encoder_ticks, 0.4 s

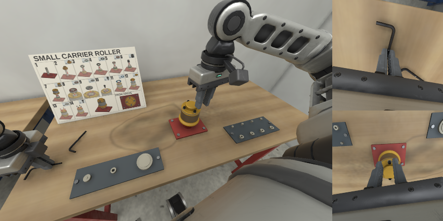R joints 101 73 -79 132 107 -104 -119, 304 -265 182, 0 0 -100, 0 100 0, 22. L joints 95 57 -109 108 88 -75 -54, 422 261 19, 0 1 -100, 97 -25 0, 4. Torso joints 360. Base. Camera 113 -37 416, 64 -32 -70, -45 -89 0
3193,2877,1151,3546,3267,870,699,22,3128,2695,811,3271,3046,1190,1436,4,360,0,0,2048

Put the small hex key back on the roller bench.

3191,2877,1150,3546,3265,872,698,22,3128,2689,793,3267,3042,1207,1437,1,361,0,0,2048
